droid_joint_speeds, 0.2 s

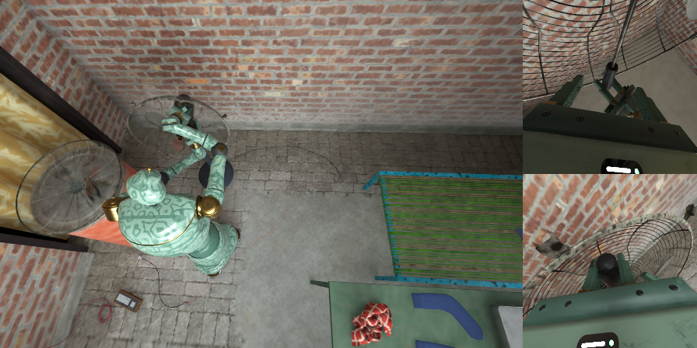R joints 97 10 -69 83 64 -117 -43, 654 -63 1286, 88 -19 -44, -40 -80 -44, 26. L joints 56 -16 -59 43 -84 -94 113, 607 -45 1195, 58 13 81, -59 75 30, 92. Torso joints 373. Base. Camera -260 -539 2359, 40 3 -91, -1 -100 -4

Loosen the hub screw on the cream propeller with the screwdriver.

[0.00, 0.00, 0.00, 0.00, 0.00, 0.00, 0.00, 1.00, 0.00, 0.00, 0.00, 0.00, 0.00, 0.00, 0.00, 0.17, 0.000, 0.000, 0.000, 0.00]
